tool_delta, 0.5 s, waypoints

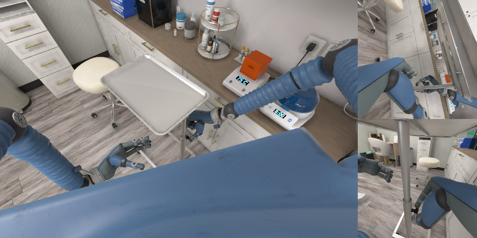R 53 856 459, -31 89 -33, -72 0 69, 13, tips 24 45 198, 30 96 198, 11 72 101, -18 69 90. L -179 759 311, 99 -12 8, 3 -38 -93, 154, tips 26 17 196, 37 -167 199, 7 -168 200, -22 -169 194. Head -16 56. Camera 1469, 0 83 56, 100 0 0

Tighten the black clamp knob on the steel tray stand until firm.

R500481441474499486531t502480500i496527501m500497515r500497514 L500500500500500500500
